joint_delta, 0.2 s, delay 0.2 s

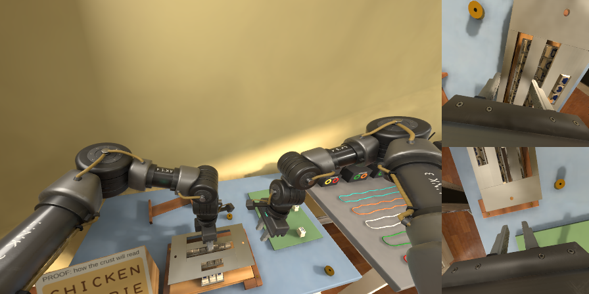R joints 102 42 -116 134 -59 -6 -92, 385 -213 123, 0 21 -98, 100 0 0, 28. L joints 92 -6 -109 96 -71 0 102, 431 -28 73, 0 0 -100, -100 0 0, 59. Torso joints 807. Base. Camera 138 -17 664, 83 -16 -54, -19 -98 0

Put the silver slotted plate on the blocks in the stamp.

R500500500501500499501500 L486497493483504501491490 B500500500
